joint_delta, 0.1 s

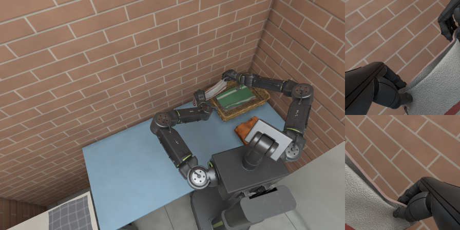R joints 107 47 -125 86 38 -4 68, 686 -198 284, 43 24 -87, 76 42 50, 2, tips 13 30 106, 18 45 106, 4 45 107, -10 39 102, -24 40 91. L joints 99 22 -115 108 8 -72 111, 608 0 288, 63 -9 -77, -76 10 -64, 3, tips 15 -29 105, 18 -45 106, 6 -45 107, -11 -38 102, -23 -40 91. Torso joints 779. Base. Camera -123 314 1328, 52 -8 -85, -27 -96 -7

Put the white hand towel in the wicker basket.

R502506505510497494499498t503532484i497482492m500488494r500500500l500500500 L502503500509499494501497t502470486i497519492m499512494r500500500 B523472441
